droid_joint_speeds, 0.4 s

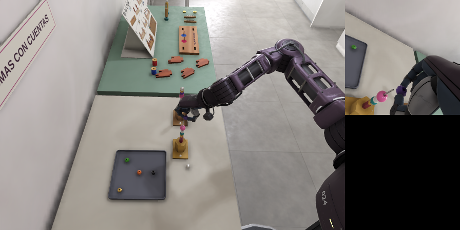R joints 110 69 -113 118 -125 70 -103, 502 -294 188, 5 -1 -100, 94 -34 5, 6, tips 15 25 90, 15 50 92, 6 37 55, -8 35 50, -18 34 45. Torso joints 693. Base. Camera 481 272 832, 8 -66 -74, -99 -15 3

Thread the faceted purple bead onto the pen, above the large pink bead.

[-0.01, 0.02, 0.00, 0.02, -0.02, 0.00, 0.00, 1.00, 0.000, 0.000, 0.000, 0.000, 0.000, 0.000, 0.000, 0.000, 0.000, 0.000, 0.000, 0.000, 0.000, 0.000, 0.000, 0.000, 0.000, 0.000, 0.000]
